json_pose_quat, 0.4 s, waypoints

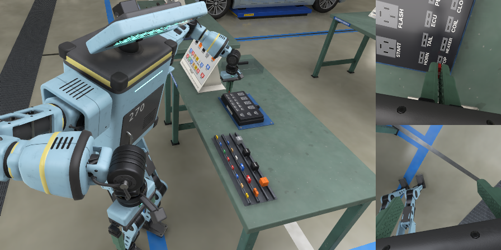R 372 -425 332, 0 0 -100, 0 -100 0, 110. L 220 658 86, 0 1 -100, -72 -70 -1, 4. Base. Camera 633 -694 952, -34 69 -64, 88 47 4
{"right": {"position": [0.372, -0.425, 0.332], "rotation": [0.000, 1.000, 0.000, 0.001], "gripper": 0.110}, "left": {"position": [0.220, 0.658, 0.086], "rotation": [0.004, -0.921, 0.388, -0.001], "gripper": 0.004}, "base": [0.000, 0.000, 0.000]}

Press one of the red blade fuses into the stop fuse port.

{"left": {"position": [0.221, 0.655, 0.073], "gripper": 0.000}}
